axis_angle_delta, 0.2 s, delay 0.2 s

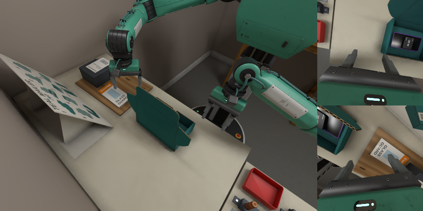R 617 -372 128, -3 2 -100, 68 -73 -4, 97. L 543 11 138, 31 -1 -95, 0 -100 1, 70. Base. Camera 956 38 626, -53 -36 -77, -63 78 6

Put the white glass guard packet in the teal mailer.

right position: 2.2 -7.1 -0.7; rotation: 0.03 0.03 1.00 40.3
left position: 0.0 0.0 0.0
base: 0.0 0.0 0.0
